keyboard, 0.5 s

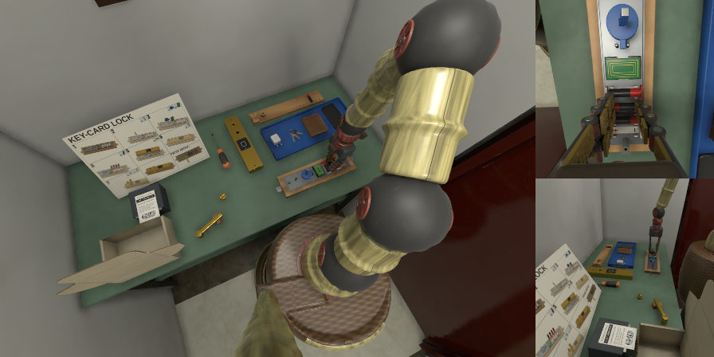R 265 875 442, 0 100 0, -41 0 91, 31. Base. Camera 938, 0 92 39, 100 1 0

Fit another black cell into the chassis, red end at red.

> r32 w3
